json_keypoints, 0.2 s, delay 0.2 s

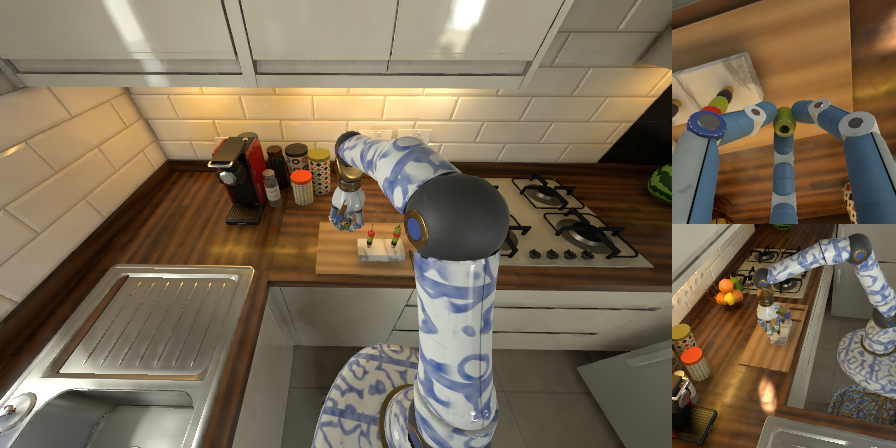R 488 214 1050, 0 0 -100, 58 81 0, 15, tips 0 -15 146, 14 8 146, -13 7 146. Base. Camera 19 165 1547, 68 12 -72, 18 -98 0
{"arm": {"points": [488.3, 214.2, 1169.6, 478.4, 200.3, 1049.5, 498.5, 228.3, 1049.6], "thumb": [0.0, -15.5, 146.4], "index": [13.7, 7.6, 146.5], "middle": [-12.9, 7.1, 146.3]}, "base": [0.0, 0.0, 0.000]}

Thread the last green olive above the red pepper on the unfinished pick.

{"arm": {"points": [491.2, 147.1, 1215.1, 484.9, 138.5, 1095.1, 496.9, 155.1, 1095.1], "thumb": [0.0, -12.3, 144.5], "index": [9.5, 5.5, 144.5], "middle": [-8.3, 4.9, 144.1]}, "base": [0.1, 0.0, 0.000]}
